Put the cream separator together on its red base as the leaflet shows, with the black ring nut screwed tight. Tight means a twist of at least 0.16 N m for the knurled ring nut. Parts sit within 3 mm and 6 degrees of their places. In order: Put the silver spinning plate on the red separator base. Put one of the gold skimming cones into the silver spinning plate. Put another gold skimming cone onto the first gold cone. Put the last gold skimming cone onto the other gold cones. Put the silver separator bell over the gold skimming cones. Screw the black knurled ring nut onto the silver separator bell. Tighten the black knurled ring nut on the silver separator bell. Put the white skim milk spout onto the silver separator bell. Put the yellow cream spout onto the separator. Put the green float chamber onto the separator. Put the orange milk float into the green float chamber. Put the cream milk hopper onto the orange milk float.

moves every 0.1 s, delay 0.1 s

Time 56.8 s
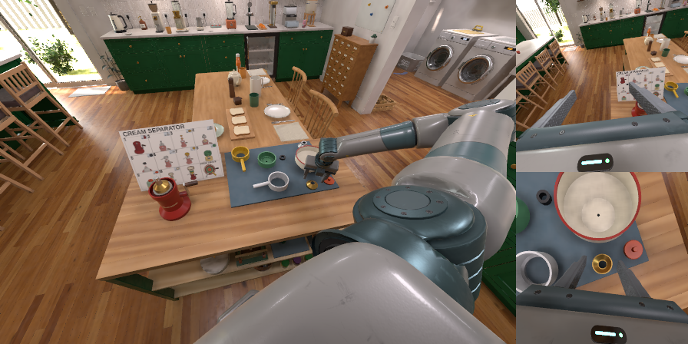C549 R573669388508595529596500473074e632558337 L363529289469547583594503534128e347550178 E464548

hold
hold
R499499498
hold
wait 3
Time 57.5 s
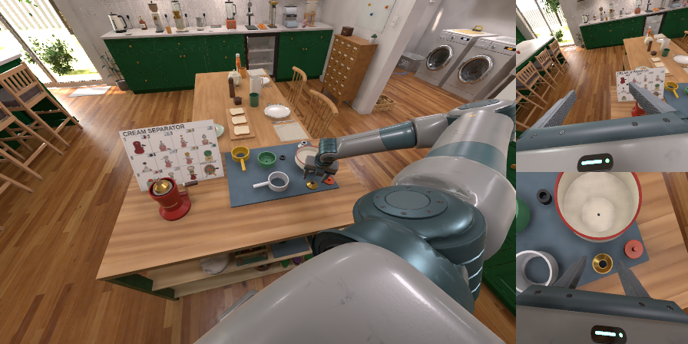C549 R573669388508595529596500473074e632558337 L363529289469547583594503534128e347550178 E464548

R501506499
R502514499
R503521498
R502524499
R502521499
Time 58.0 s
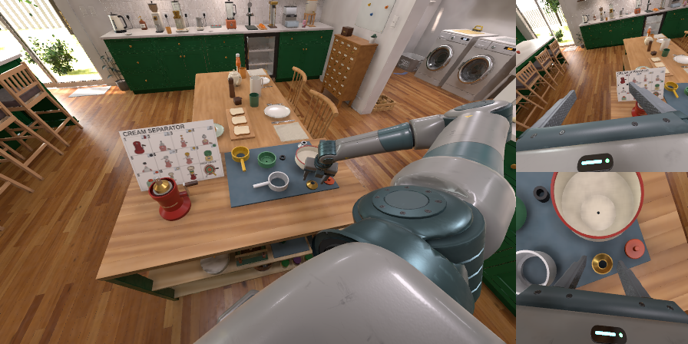C549 R573672388508595529596500473074e631560338 L363529289469547583594503534128e347550178 E464548

R501516499
R500509499500500500500
hold
hold
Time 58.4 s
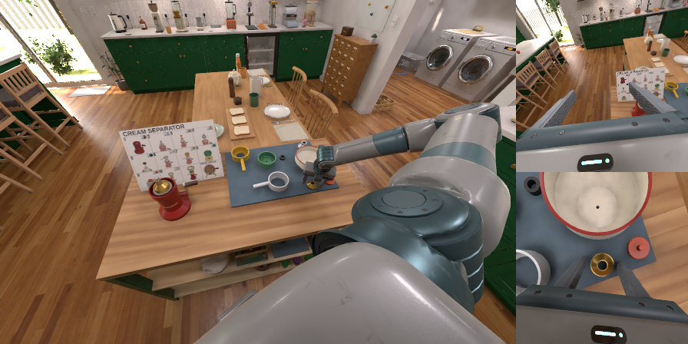C549 R573678388508596529596500473074e630562340 L363529289469547583594503534128e347550178 E464548

hold
R501499499500500500460
R500499499500500500460
R500499499500500500460
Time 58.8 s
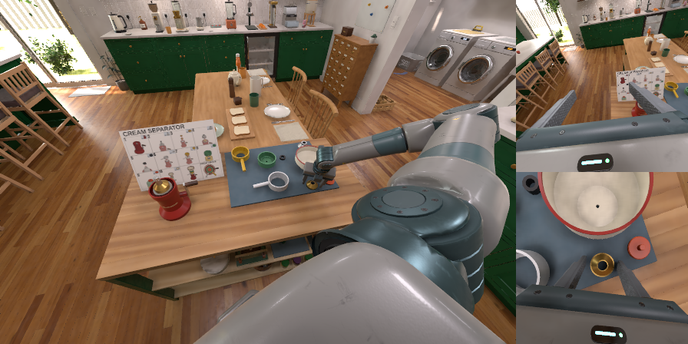C549 R573678388508596528596500473057e630562340 L363529289469547583594503534128e347550178 E464548

R500499499500500500490
R500499499500500500490
R500499499500500500490
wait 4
R500489499
R498476499
R491459498500499500500
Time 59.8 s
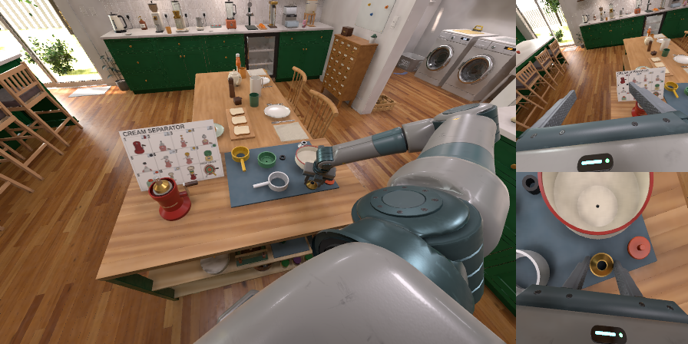C549 R573677388508596528596500472056e630561339 L363529289469547583594503534128e347550178 E464548

R481446496500496500500
R467441493500493500500
R456441491500490500500
R445446489500487500500
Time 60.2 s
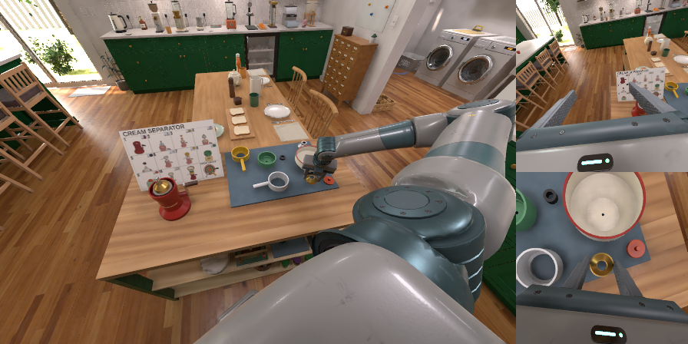C549 R567662387507596529597500476056e632558338 L363529289469547583594503534128e347550178 E464548

R438452488500486500500
R433458487500485500500e472511530
R430462486500484500500e465510535
R429466486500484500500e456511539
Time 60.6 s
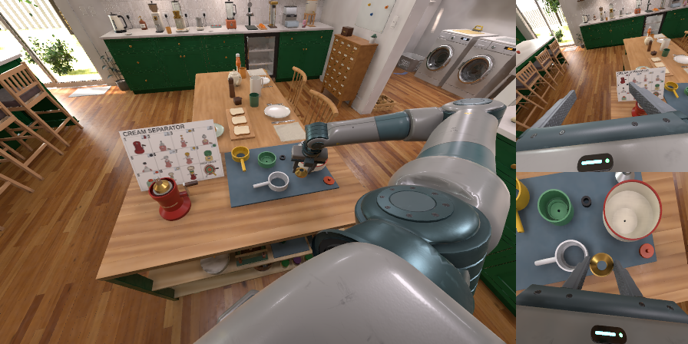C549 R551649384503596529599500489056e628560343 L363529290469547583594503534128e347550178 E464548

R427468486500484500500
R426471486500484500500
R425473485500484500500
R425476485500484500500
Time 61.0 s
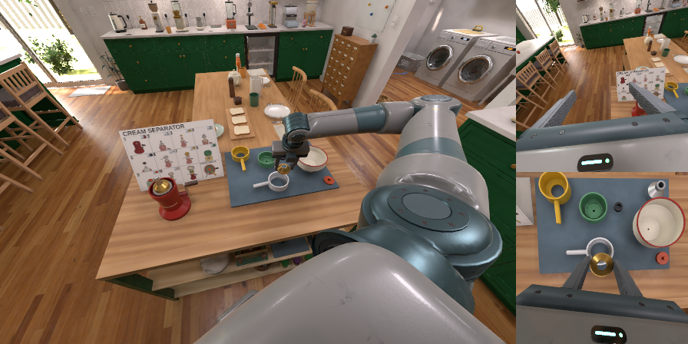C549 R526638379498596529600500508056e610564358 L363529289469547583594503534128e347550178 E464548

R424477485500484500500
R424479484500484500500e429504534
R423480484500484501500e428500530
R423481484500484501500
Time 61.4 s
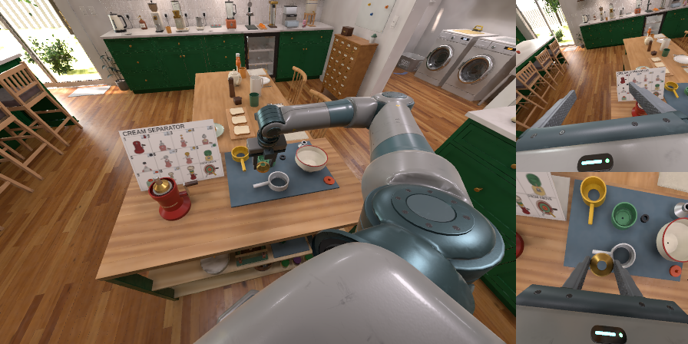C549 R503631375493596528597499525056e589566369 L363529289469547583594503534128e347550178 E464548

R423482485501484501500
R423483484501484501500
R423484484501485501500
R423485484500485501500e425496509
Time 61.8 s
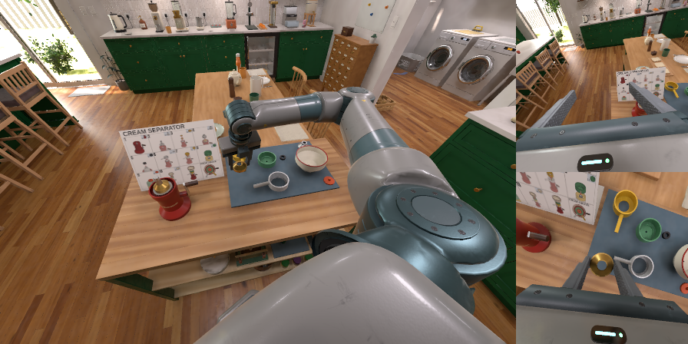C549 R482627371489596527592500539056e572566374 L363529289469547583594503534128e348550177 E464548

R423486484500485501500e425494505
R422486484500484501500
R422488483500484501500
R422488484500484501500
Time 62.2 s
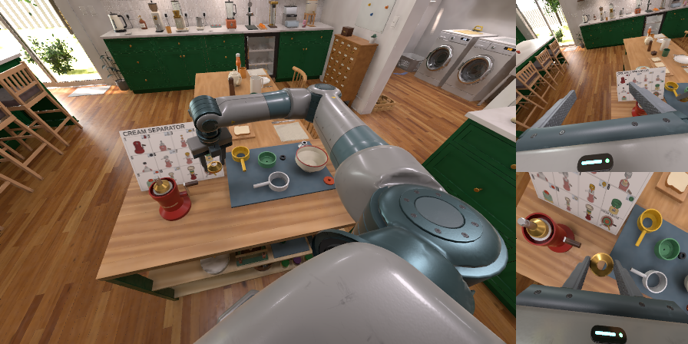C549 R455622366484596524583500555056e543564376 L363529289469547583594503534128e348550177 E464548

R423490484500484501500
R423491484501485501500
R424492484501486501500
R427493485501488501500
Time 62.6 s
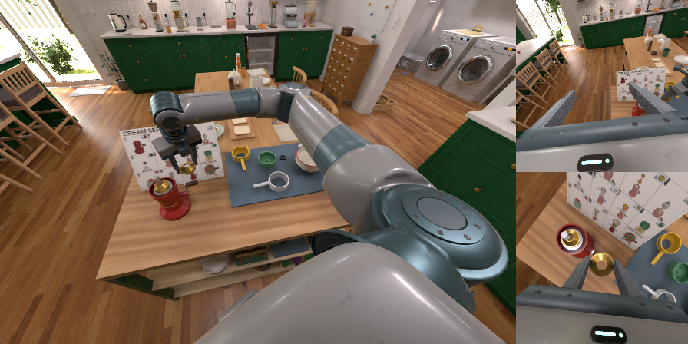C549 R434620362481596521574500567056e527563374 L363529289469547583594503534128e348550177 E464548

R433496486500491501500
R446499489
R461502492500497501500
R478504496
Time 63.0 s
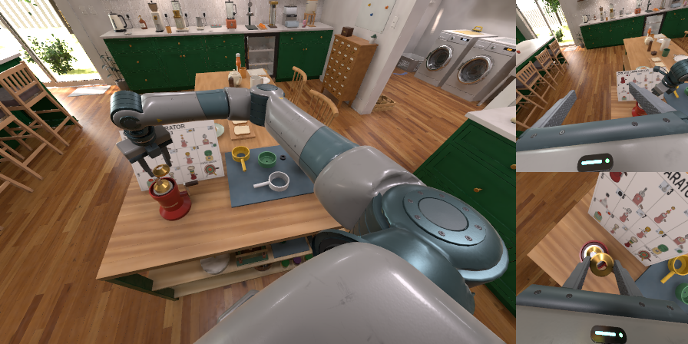C549 R410618357479596519566500575056e506562367 L363529289469547583594503534128e348549178 E464548

R490506498
R498507499
R501506499
R501504500
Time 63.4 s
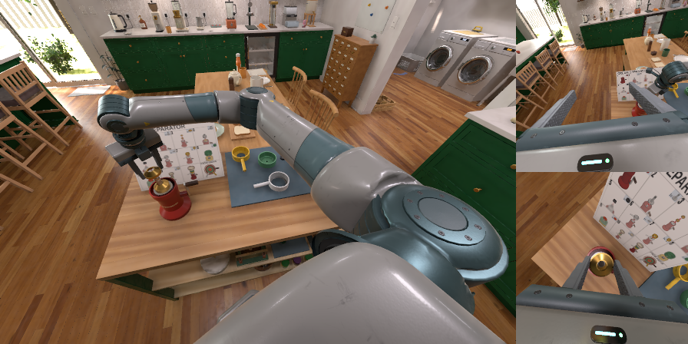C549 R406621356478596519566500575056e503563366 L363529289469547583594503534128e348549178 E464548

hold
R501500500
hold
hold
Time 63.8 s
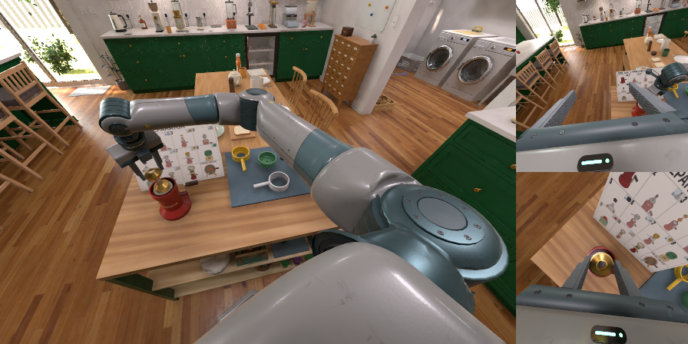C549 R406622356478596519566500575056e503564365 L363529289469547583594503534128e348549178 E464548

hold
R502499500
R503499500
R504499500
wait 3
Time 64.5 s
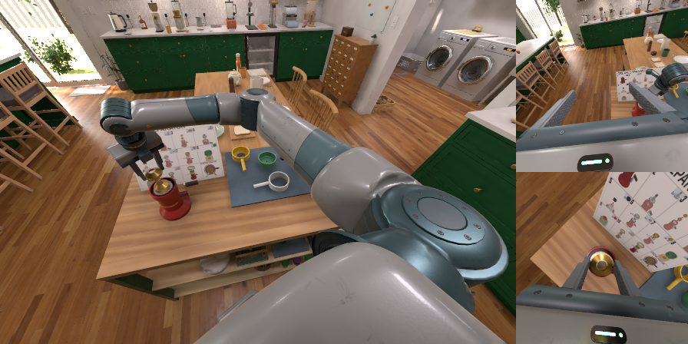C549 R407622357478596519566500575056e504564366 L363529289469547583594503534128e348549178 E464548

hold
R501506500
R501514500e500507499
R501525500e499512498
R501531499
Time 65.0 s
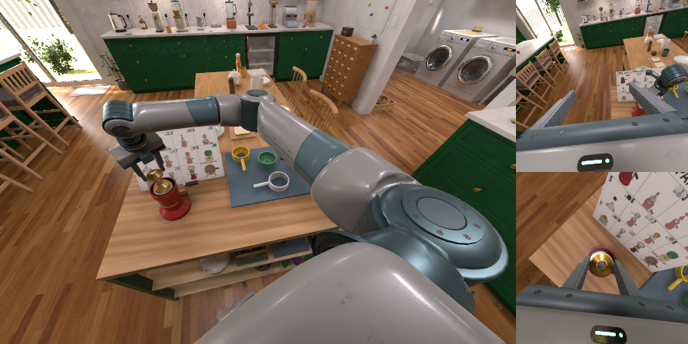C549 R406625357478596519566500575056e504565366 L363529289469547583594503534128e348549178 E464548

R501533499
R501531499
R502524500
R502517500
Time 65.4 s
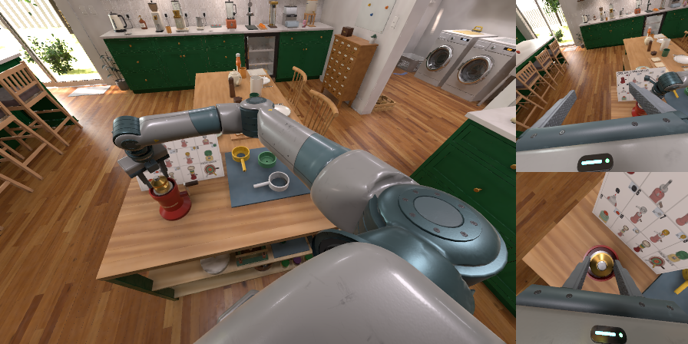C549 R406635356478596519566500575056e504571365 L363529289469547583594503534128e348550178 E464548

hold
hold
hold
hold
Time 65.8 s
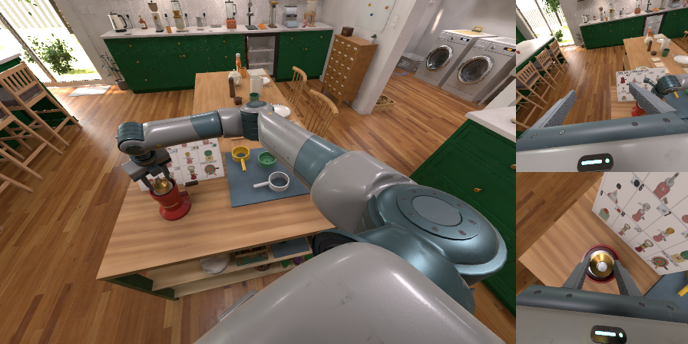C549 R406638357478596519566500575056e504572365 L363529289469547583594503534128e348550178 E464548

hold
R501500499500500500510
R501500499500500500508
hold
hold
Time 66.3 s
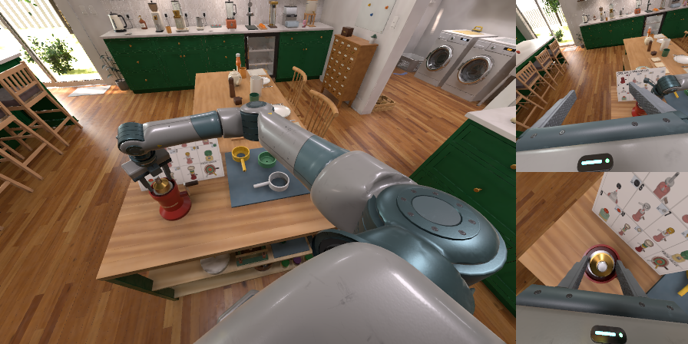C549 R406638357478596519566500575064e504572365 L363529289469547583594503534128e348550178 E464548

R502493500
R502483500
R502470500
R502458500
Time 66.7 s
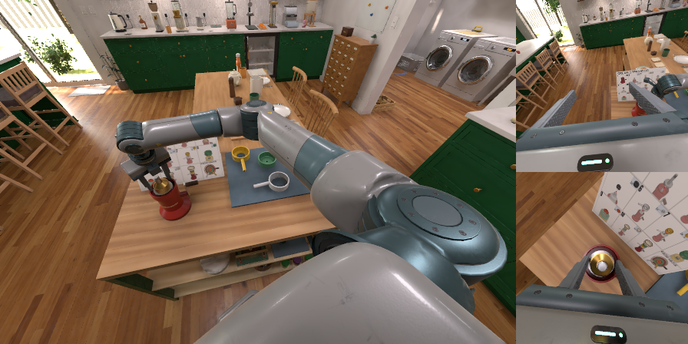C549 R406636357478596519566500575064e504572365 L363529289469547583594503534128e348550178 E464548

R507456503
R517462509
R532473518500501500500
R547483528500503500500
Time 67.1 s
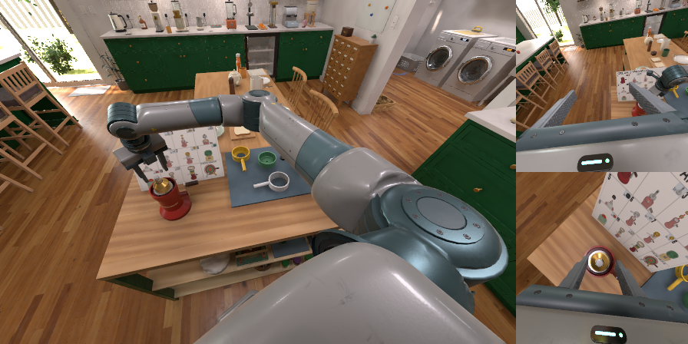C549 R409624358478596519566500576064e505565366 L363529289469547583594503534128e348550178 E464548

R559490535501505501500
R565495539501507501500
R568499541501508501487
R569501541501509501500e568499514
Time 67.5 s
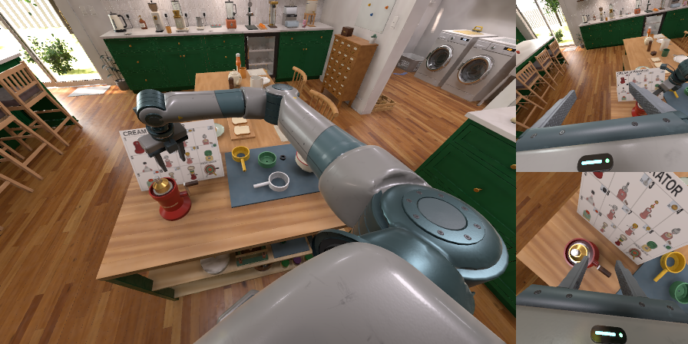C549 R428620370478595522570500571064e526563373 L363529289469547583594503534128e348550177 E464548

R569502541501509501500
R570503541501509501500
R570504541501509500500
R570505541501509500500
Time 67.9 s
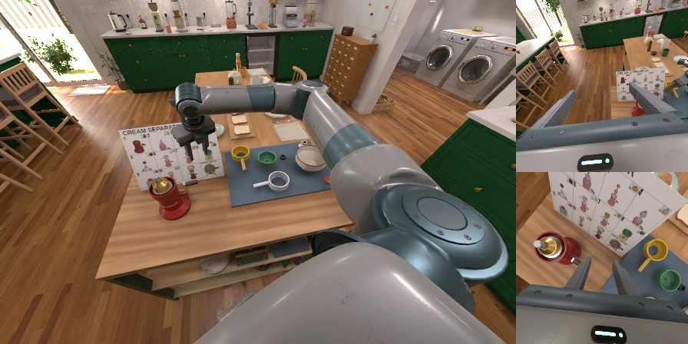C549 R446620381478595524576500565051e542562376 L363528289469547583594503534128e348549178 E464548

R569506541501509500500
R569507541501509501500
R569508541501509501500e561499491
R570508541501509501500
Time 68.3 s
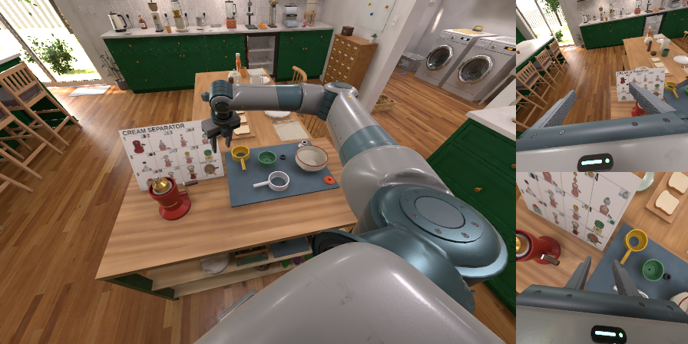C549 R469623396480594528582500557051e568563375 L363528289469547583594503534128e348549178 E464548

R569509541502509500500
R569509541502510500500
R569510541502510500500
R569510541502509501500
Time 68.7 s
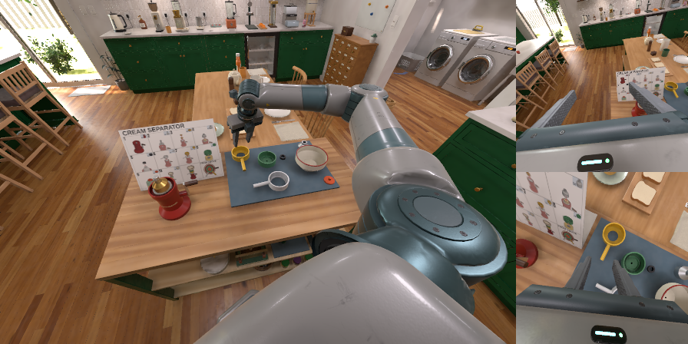C549 R490626408483594531588500548051e585563370 L363528289469547583594503534128e347549178 E464548

R569510541502509501500e545498481
R569512540502509501500e541497481
R568512540502509500500e536497482
R568514540501509500500e532498483
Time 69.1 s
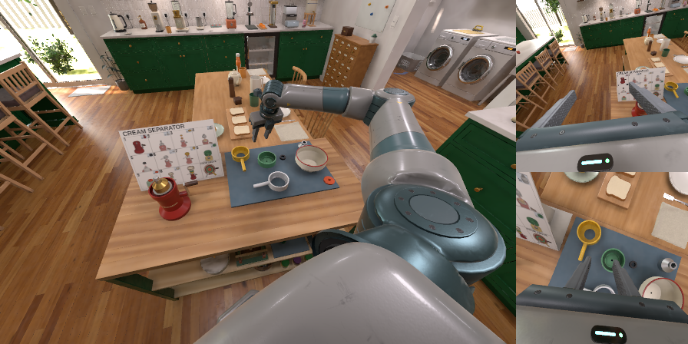C549 R508630420485593534591500541051e596564365 L363529289469547583594503534128e347550177 E464548

R568514540502509500500e528500484
R568514540502509501500e524499486
R568515539502509501500
R568516539502510500500
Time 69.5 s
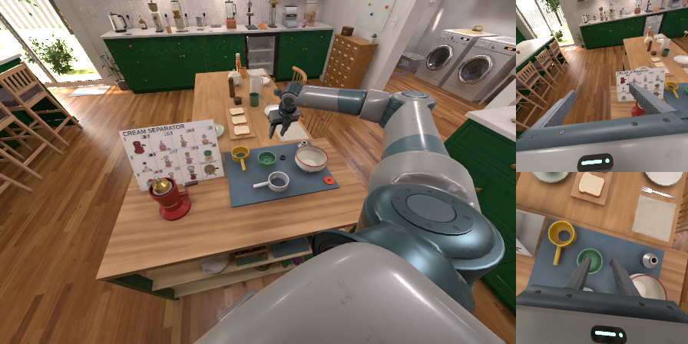C549 R532635434488592536595500531051e608563359 L363529289469547583594503534128e347550177 E464548

R567518539502510500500
R566520539502510500500
R566522539502509500500
R566524538502508500500
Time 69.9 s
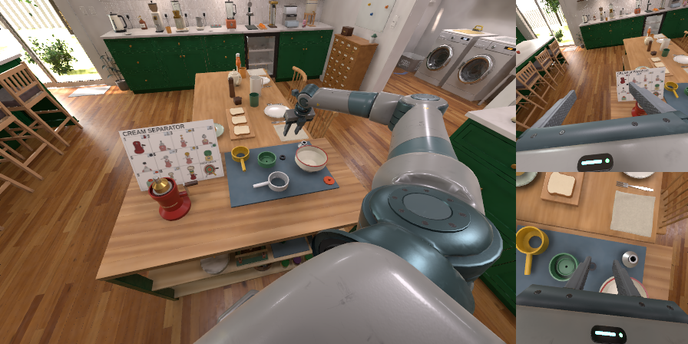C549 R552642446491592538598500521051e612564356 L363529289469547583594503534128e347550177 E464548

R562528536502507500500
R556532532502506500500
R544532525
R530530517
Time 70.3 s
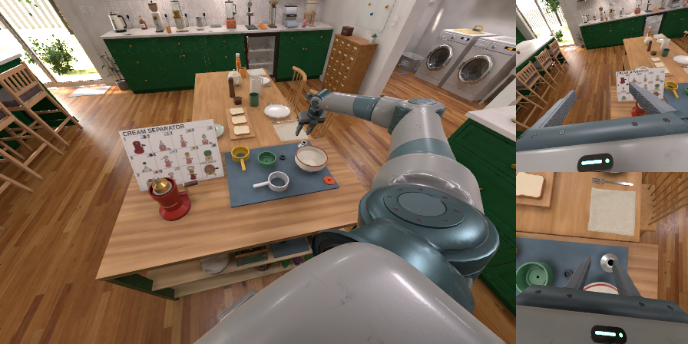C549 R568650456493592540599501515051e612566356 L363529289469547583594503534128e347550177 E464548

R517524509
R507518504
R503512500
R501507499e495501503
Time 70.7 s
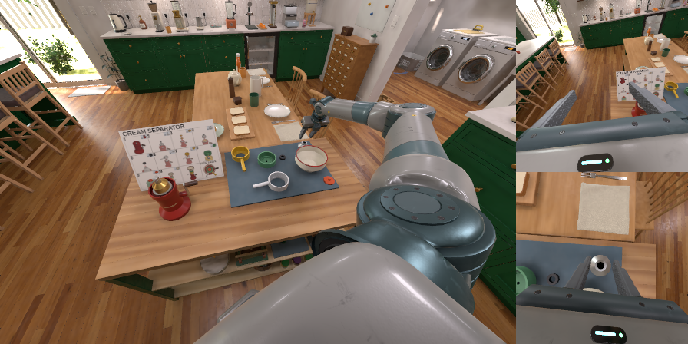C549 R574658459494591540599500514051e609570357 L363529289469547583594503534128e347550177 E464548

R501504499
R500502499
hold
hold
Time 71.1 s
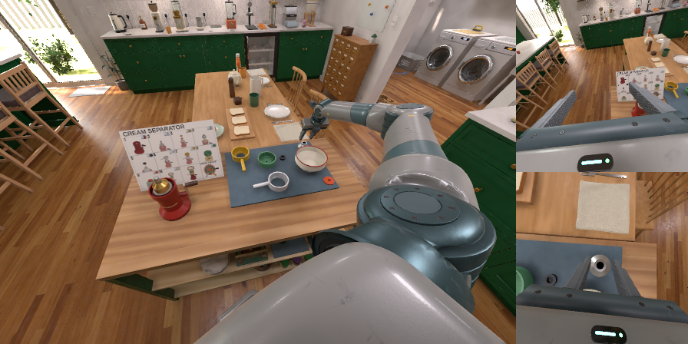C549 R574660459494591541599500513051e609570357 L363529289469547583594503534128e347550177 E464548

hold
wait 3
R498498498
hold
hold
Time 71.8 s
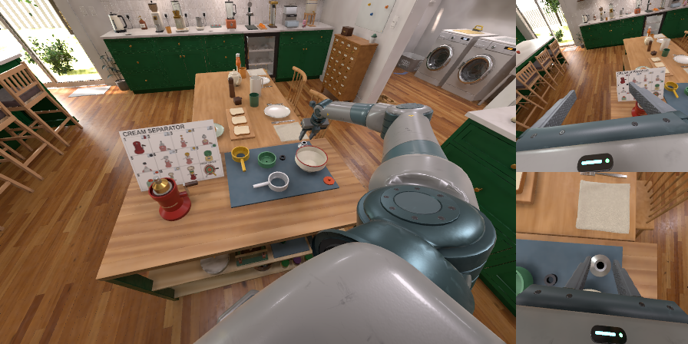C549 R574660459494591541599500514051e609570357 L363529289469547583594503534128e347550177 E464548

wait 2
R499504498
R499510498
R498516498
R498518498
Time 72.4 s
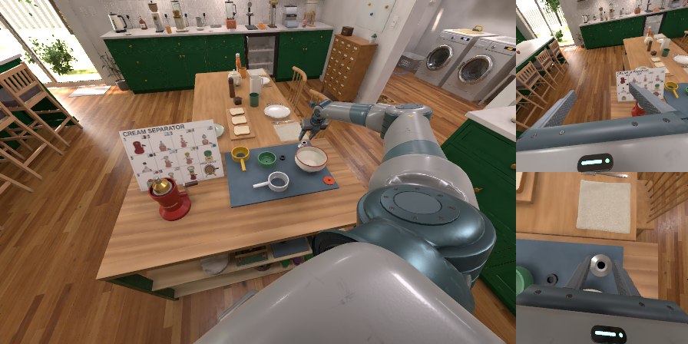C549 R573661459494591541599500513051e608571357 L363529289469547583594503534128e347550177 E464548

R498516499
R500512498
R501506499
hold
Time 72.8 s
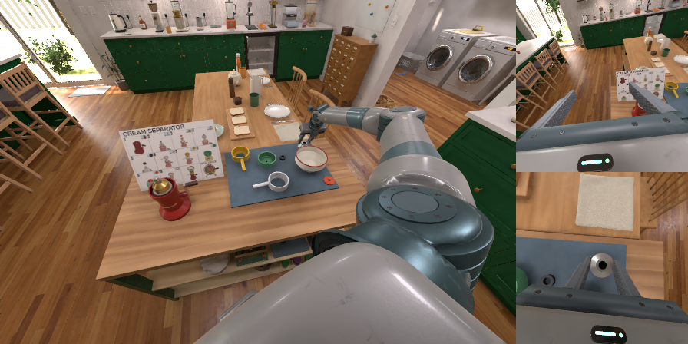C549 R573667459494591541599500513051e607573358 L363529289469547583594503534128e347550177 E464548

R500500499
hold
R500499499500500500460
R500499499500500500460
